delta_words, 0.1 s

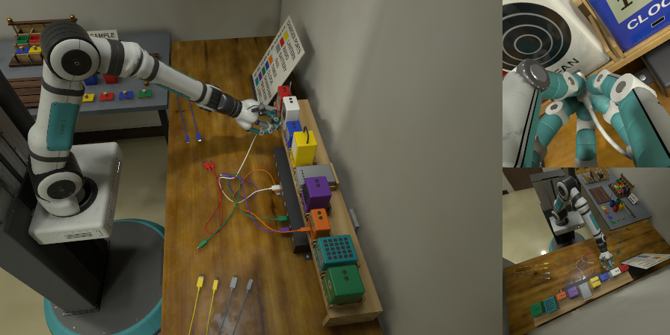R 87 803 834, 83 54 11, -54 84 -7, 4, tips 0 -15 143, 11 -3 147, 6 6 145, -4 6 146, -11 -1 147. Base. Camera 906, 1 78 63, 100 -1 0

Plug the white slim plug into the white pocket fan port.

R right 7 down 1 away 1 tipaway 0 open 9t500512493i468509475m483479479r517476477l530507477 B500500500
